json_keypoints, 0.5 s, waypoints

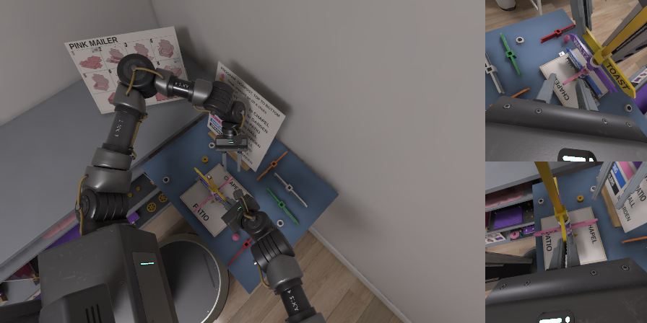R 393 176 176, -25 66 -71, 93 36 0, 5. L 456 288 167, -27 -65 -71, -93 38 0, 39. Base. Camera 361 0 961, 16 35 -92, 92 -39 2
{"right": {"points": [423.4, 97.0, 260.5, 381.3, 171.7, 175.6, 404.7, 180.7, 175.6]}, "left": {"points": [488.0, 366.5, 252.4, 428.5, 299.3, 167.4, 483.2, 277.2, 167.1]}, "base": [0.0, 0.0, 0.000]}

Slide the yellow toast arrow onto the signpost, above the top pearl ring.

{"right": {"points": [423.1, 96.7, 249.3, 373.1, 168.4, 164.4, 412.4, 183.5, 164.4]}, "left": {"points": [487.7, 366.4, 252.5, 428.3, 299.2, 167.5, 483.0, 277.1, 167.2]}, "base": [0.0, 0.0, -0.001]}
